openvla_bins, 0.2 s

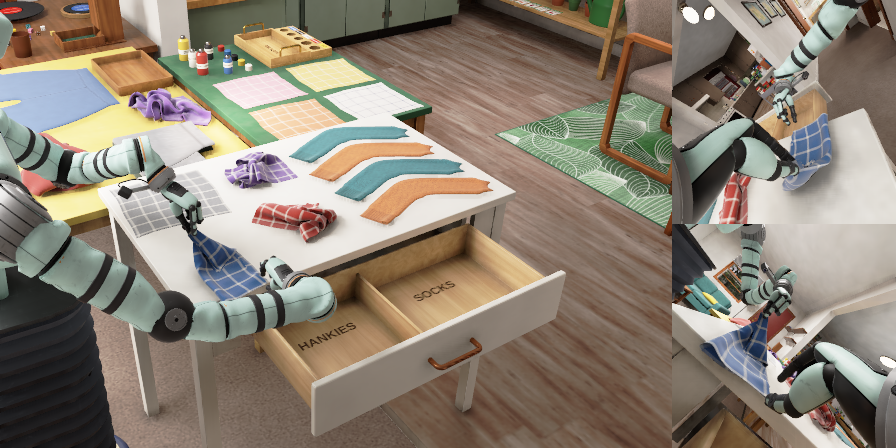R -151 122 1580, -36 33 87, -39 -90 19, 10, tips 13 23 104, 13 56 105, 5 36 62. L -318 15 1614, 14 87 48, -91 -7 40, 0, tips 12 -32 106, 14 -44 106, 6 -38 53. Base. Camera 1853, 2 -84 -55

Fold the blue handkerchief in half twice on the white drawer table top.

125 125 125 125 135 143 38 128 128 128 128 128 128 128 128 128 130 125 125 128 128 128 0 128 128 128 128 128 128 128 128 128 128 128 128
